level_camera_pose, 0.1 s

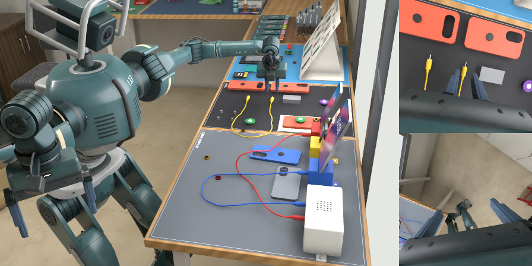R -287 505 583, 0 100 -1, -90 -1 -44, 110. L 242 758 1589, 8 95 30, 97 0 -25, 27. Base. Camera 818, -4 51 86, 100 7 0
R428626396500600499410499456110 L561690647508595530597500475027 B500500500

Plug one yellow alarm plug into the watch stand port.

L560691648508595530597500474027
